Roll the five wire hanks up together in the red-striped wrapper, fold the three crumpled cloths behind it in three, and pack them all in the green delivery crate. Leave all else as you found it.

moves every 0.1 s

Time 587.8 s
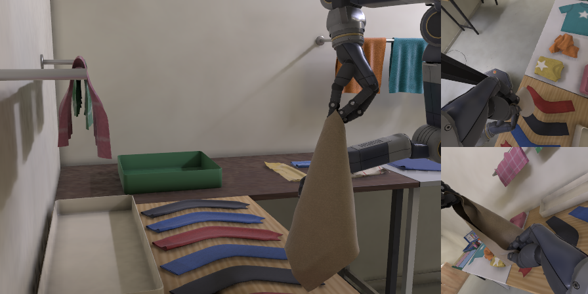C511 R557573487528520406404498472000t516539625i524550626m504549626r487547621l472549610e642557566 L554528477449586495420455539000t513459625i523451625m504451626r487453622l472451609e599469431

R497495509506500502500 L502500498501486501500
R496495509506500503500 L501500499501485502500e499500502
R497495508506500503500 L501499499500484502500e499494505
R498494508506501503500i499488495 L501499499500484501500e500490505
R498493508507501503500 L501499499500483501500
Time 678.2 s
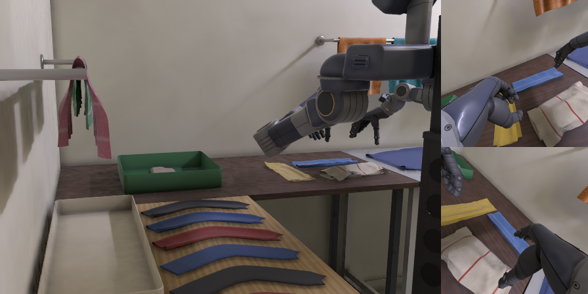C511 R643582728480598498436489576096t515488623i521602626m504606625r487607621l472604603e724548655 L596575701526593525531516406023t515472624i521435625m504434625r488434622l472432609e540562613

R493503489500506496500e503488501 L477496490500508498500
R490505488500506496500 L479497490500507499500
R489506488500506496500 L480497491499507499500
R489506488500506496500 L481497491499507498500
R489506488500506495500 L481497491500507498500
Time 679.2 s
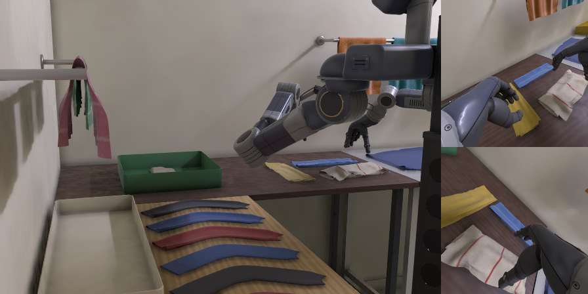C511 R632589716496600501455498589096t515488623i521601626m504606625r487607622l472604603e720542661 L574573691536592516507515401023t515472624i521435625m504434625r488434622l472432609e524566596

R493508492500504497500 L489498494
R497511494500502498500e494502505 L496499497500501500500
R498512496e496503503
R498512496
R498511497500501499500 L500499499
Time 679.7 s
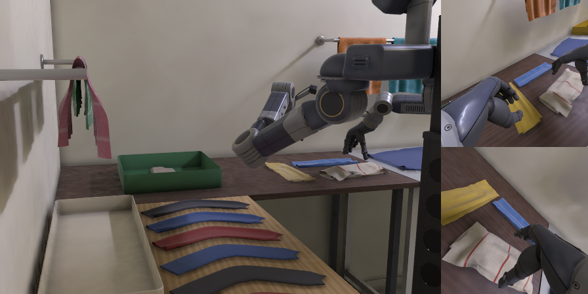C511 R631596714499600501457499590096t515488623i521601626m504606625r487607622l472604603e718544663 L573573690537592515505514401023t515472624i521435625m504434625r488434622l472432609e523566594

R498511497
R498511496500501499500
R498511496
R499510497
R500509499
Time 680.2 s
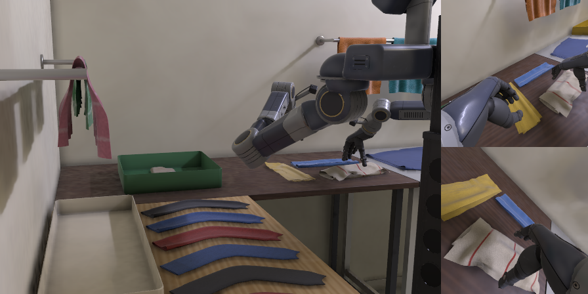C511 R630601713500600500459500591096t515488623i521601626m504606625r487607622l472604603e716548663 L573573691537592515505514401023t515472624i521435625m504434625r488434622l472432609e523566595

R500508499
R500508499
R500508499
R500507499e498502501
R500504499e498499502
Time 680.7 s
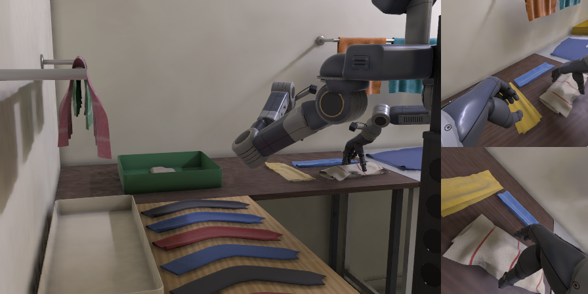C511 R630606713500600500459500591096t515488623i521601626m504606625r487607622l472604603e716550663 L573573691537592515505514401023t515472624i521435625m504434625r488434622l472432609e523566595

hold
hold
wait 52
R500501499
R500504499
R500505499
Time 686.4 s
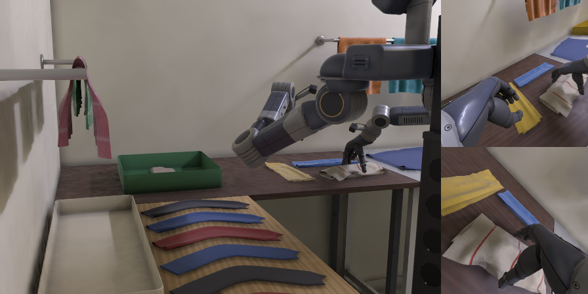C511 R630608713500600500459499591096t515488623i521601626m504606625r487607622l472604603e716550663 L573573691537592515505514401023t515472624i521435625m504434625r488434622l472432609e523566595

R499506500
R499506500
R499506499
R500505499
R500505499i500505498
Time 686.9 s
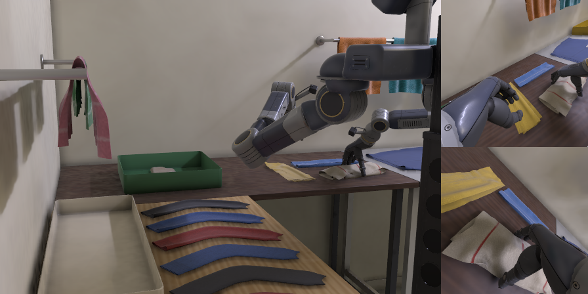C511 R630611713500600501459499591096t515488623i521603625m504606625r487607622l472604603e715553662 L573573691537592515505514401023t515472624i521435625m504434625r488434622l472432609e523566595

hold
Ri500505498
hold
hold
Ri500503499
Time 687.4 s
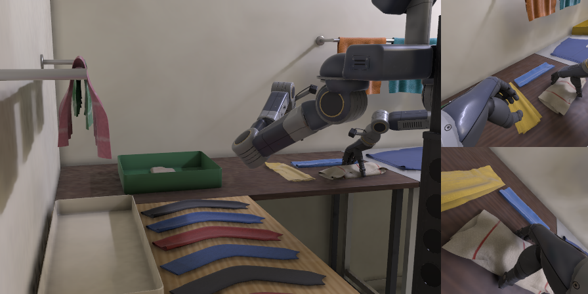C511 R630612714500600501459499591096t515488623i521605624m504606625r487607622l472604603e715553662 L573573691537592515505514401023t515472624i521435625m504434625r488434622l472432609e523566595

Rt500503501i500499500m500499500r500499500l500499501
Rt500514501i500490501m500490500r500491500l500493504
Rt500515501i500487501m500487500r500488500l500491504
Rt500509501i500486501m500487500r500489500l500492504
Rt500498500i500486500m500487500r500488500l500493503
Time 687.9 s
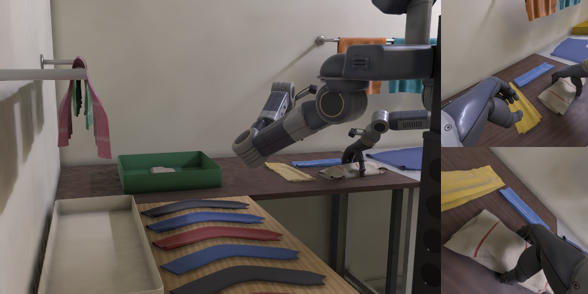C511 R630612714500600501459499591088t515494624i521597625m504597625r487598621l472595607e715553662 L573573691537592515505514401023t515472624i521435625m504434625r488434622l472432609e523566595

Rt500499501i500499501m500487501r500488500l500489502
Rm500489500r500488500
Rt500512502i500498500m500503500r500495500l500498500
Rt500517502i500491500m500505500
R500500499t500519502i500490500m500503500
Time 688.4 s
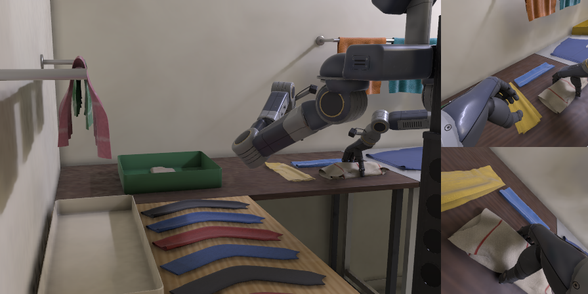C511 R630612713500600500458500591081t516493624i521591626m504587625r487586622l472588609e715553662 L573572690537592515505514401023t515472624i521435625m504434625r488434622l472432609e523566595

hold
Rt499512501i500495500m500498500r500499500l501498500
Rt499510500m500498500r500498500
Ri500495500l500498500
Rl500498501
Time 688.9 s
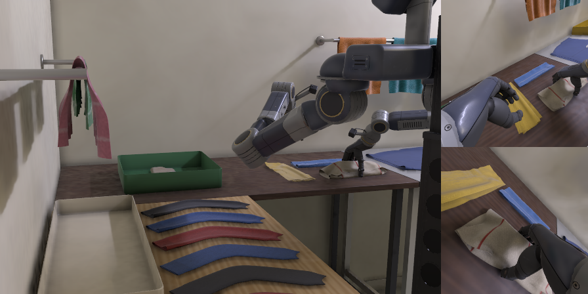C511 R630612713500600500459500591069t516503625i521586626m504587625r487584622l473587609e715553662 L573573691537592515505514401023t515472624i521435625m504434625r488434622l472432609e523566595

R500499499500500500500t499510500m500498500r500499500l500497501
Ri500494500r500498500
hold
Rt500510500i500493500l500498500
hold
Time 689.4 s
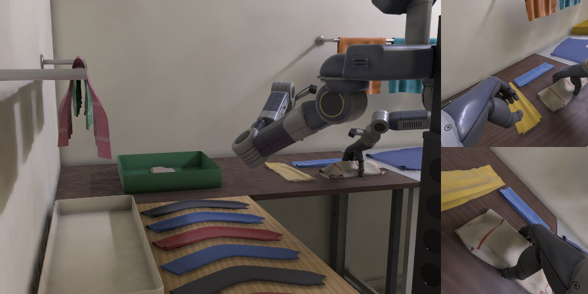C511 R630612713500600500459500591067t516504625i521586626m504586625r487582622l473585609e715553662 L573573691537592515505514401023t515472624i521435625m504434625r488434622l472432609e523566595

Rm500498500
Rr500499500
hold
Rl500498500
hold
hold
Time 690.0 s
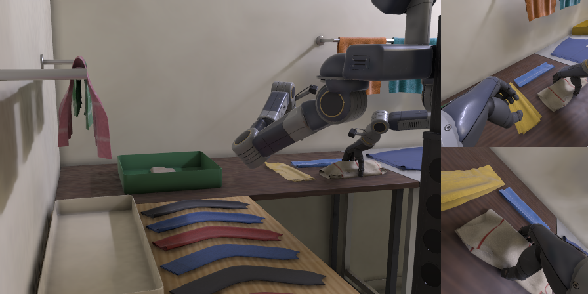C511 R630612713500600500459500591067t516504625i521586626m504585626r487582622l472584609e715553662 L573573691537592515505514401023t515472624i521435625m504434625r488434622l472432609e523566595

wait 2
Rt500513500i500491500
Rt500515499m500498499
Ri500490499
R500497499t500516499r500498500
R500495499t500517499i500489499m500497500r500497500l500498500
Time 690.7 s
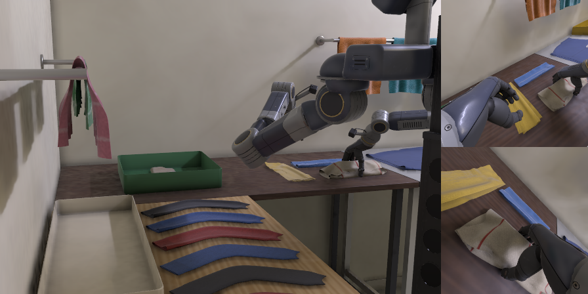C511 R630612713500600500459500591066t516504625i521586625m504584625r487582622l472584609e715553662 L573573691537592515505514401023t515472624i521435625m504434625r488434622l472432609e523566595

R500493499i500488499m500496500l500497500
R499492499r500497500
R499492499t500518499r500496500l500498500
R500492499500500500500l500498500
R500491499i499489499m500496499
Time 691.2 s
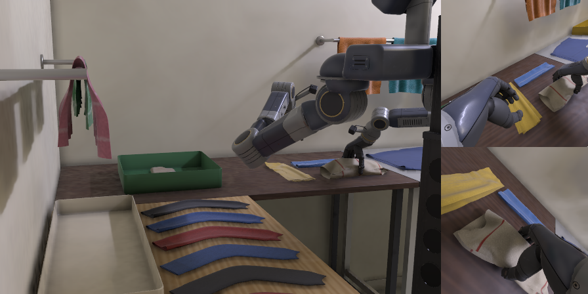C511 R630609714500600500459500591064t516505624i521584625m504583625r487582622l473580609e716552663 L573573691537592515505514401023t515472624i521435625m504434625r488434622l472432609e523566595

R500492498i499489500
R499493498
R500494499m500496500
hold
hold
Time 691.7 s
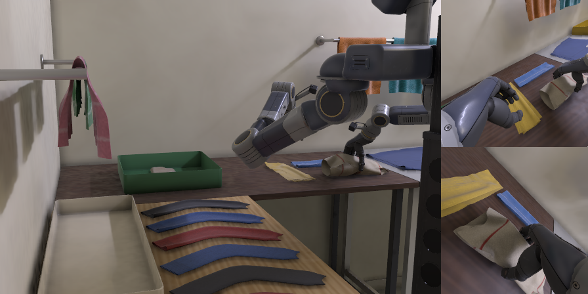C511 R630606714500600500459500591063t516505624i521582625m504583625r487581622l472579609e716550663 L573573691537592515505514401023t515472624i521435625m504434625r488434622l472432609e523566595

Rt500519499i500490499r501495500l500499500
hold
Rr501498499
Rr500497499
Rr500498499
R499500499m500496499
R499501499
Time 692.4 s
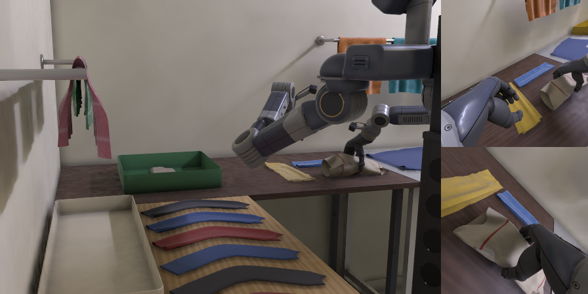C511 R630607714500600500459500591062t516505625i521581625m504582625r487582621l473579609e716551663 L573573691537592515505514401023t515472624i521435625m504434625r488434622l472432609e523566595

R500502498e498498502
R500502498
R500503499t499518499i500491500m500497500l500498500
R500503499t500516498i500490499m500495500r500498500l500495500
R500504499t500507499m500494500l500492500
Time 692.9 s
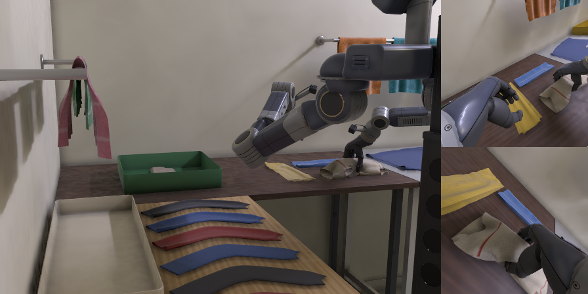C511 R630608713500600500459500591041t516520624i521574625m504578624r487580621l472578609e716551663 L573572690537592515505514401023t515472624i521435625m504434625r488434622l472432609e523566594

R500505499t500503500i500495500l500493500
R500505499t499501500m500497500l500494500
R500507499t499501500l501495500
R500508499t499501500m500498500
R501508499t499501500i500499500l501496500
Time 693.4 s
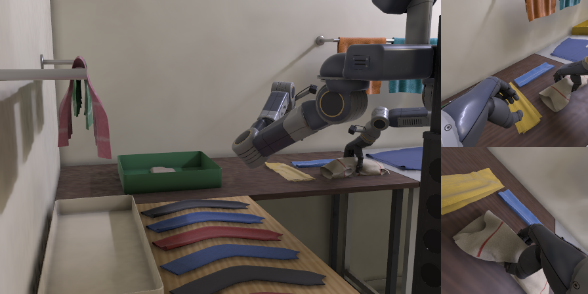C511 R629609714500600501459499591037t516519624i521569625m504572625r487579621l472571609e715551663 L572572690537592515505514401023t515472624i521435625m504434625r488434622l472432609e523566595

Rt499501500
Rt499501500i501500500l501500500
Rl501500500
hold
Rt500502500
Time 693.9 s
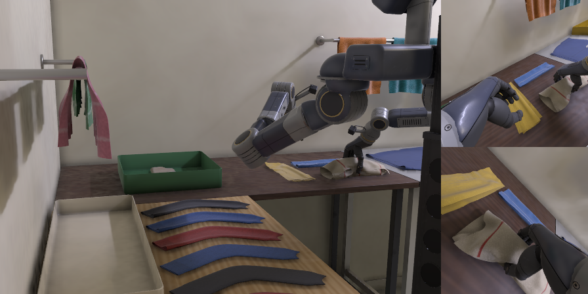C511 R629609714500600500458500591041t515515624i521570625m504572625r487579621l472571609e715552663 L572573690537592515505514401023t515472624i521435625m504434625r488434622l472432609e523566595

Rl500500501
R501506499
hold
Rt499505500i499499500l500501499
Rm500500501
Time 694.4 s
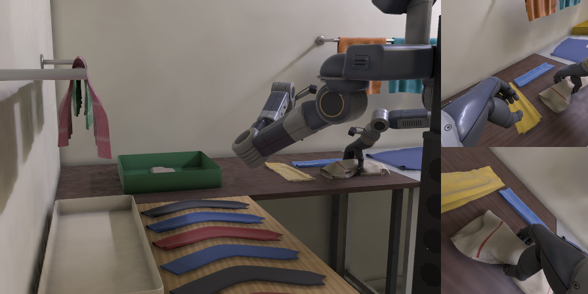C511 R630611713500600500459500591043t516513624i521571625m504571625r487579621l472573609e715552663 L572572690537592515505514401023t515472624i521435625m504434625r488434622l472432609e523566595

hold
hold
hold
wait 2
R500494499
R500489499
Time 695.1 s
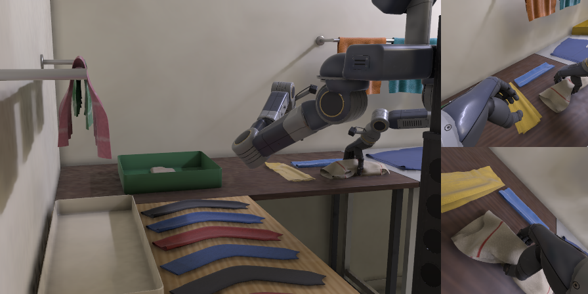C511 R630610713500600500459500591042t515515624i521571625m504572626r487579621l472574609e715552663 L572573690537592515505514401023t515472624i521435625m504434625r488434622l472432609e523566595

R500491498
R500496498l500499500
R500499499
hold
hold
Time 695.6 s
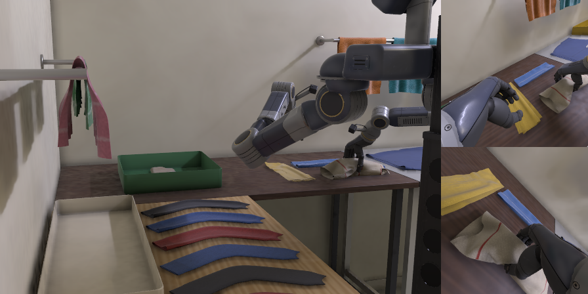C511 R630608713500600500459500591039t515517624i521570625m504572626r487579621l472573609e716551663 L573572691537592515505514401023t515472624i521435625m504434625r488434622l472432609e523566595

hold
Rt500500501i500501500m500501499r500501500l500501501
Rt500495501i500508501m500507500r500505500l500506501
Rt500490500i500515500m500513500r500508500l501512501
Rt500490500i500516500m500514500r500508500l501512500
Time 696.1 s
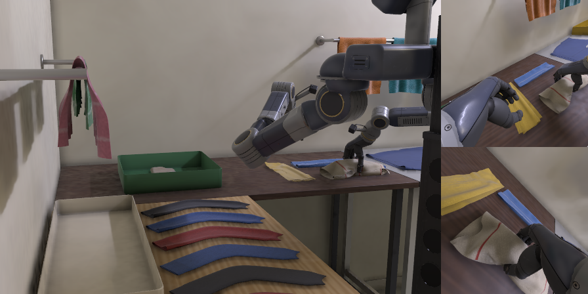C511 R630608713500600500459500591051t515512625i521578626m504579626r487584621l472580610e716551663 L573573691537592515505514401023t515472624i521435625m504434625r488434622l472432609e523566595

hold
Rl500505499
hold
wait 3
R500498499
hold
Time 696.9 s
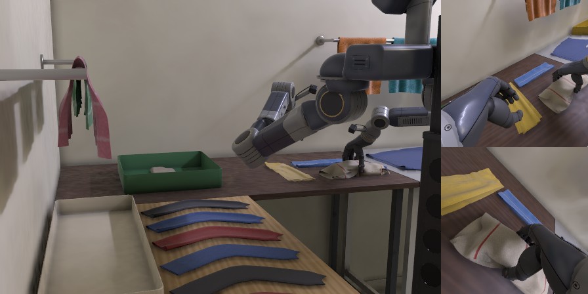C511 R630608713500600500459500591068t515506625i521588626m504589625r487588621l473589609e716551663 L573573691537592515505514401023t515472624i521435625m504434625r488434622l472432609e523566595

hold
hold
Rt500495500i500505500m500505500r500505500l499506498
R500497499
R500494499r500504500
R500492498
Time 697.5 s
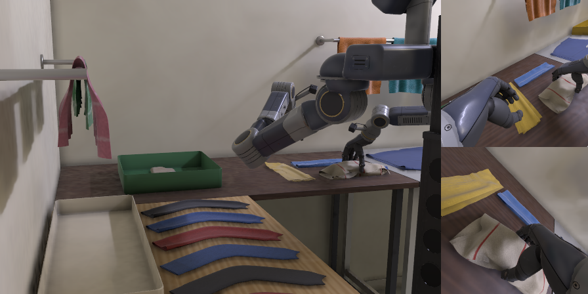C511 R630607714500600500459500591077t515501625i521593626m504593625r487593621l472594607e716551663 L573573691537592515505514401023t515472624i521435625m504434625r488434622l472432609e523566595

R500488498
R501483499500500501500e502489502
R503479500499500502500e504486501
R506476501499500502500
R511477502499500503500
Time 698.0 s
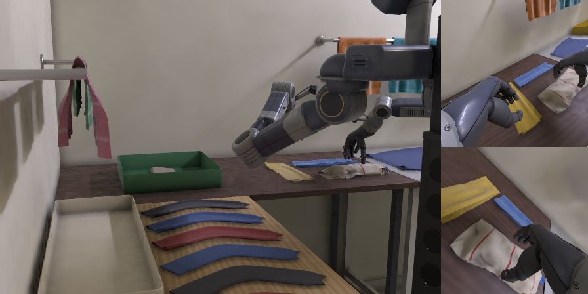C511 R631598714498600499459500591078t515501625i521593626m504593625r487593621l472595607e718545663 L573573691537592515505514401023t515472624i521435625m504434625r488434622l472432609e523566595

R516479504498501504500
R524482507498501505500
R530485509497501507500
R534488510497501508500e518498475
R536491510497501507500
